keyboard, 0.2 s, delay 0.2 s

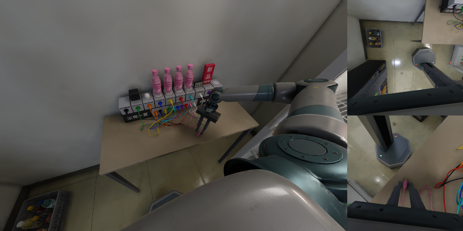R 172 639 409, -21 94 -25, -77 0 64, 27. L -583 178 24, 8 99 -9, 88 -3 47, 128. Base. Head -27 50. Camera 684, 0 76 65, 100 0 0

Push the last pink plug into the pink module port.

R> f3
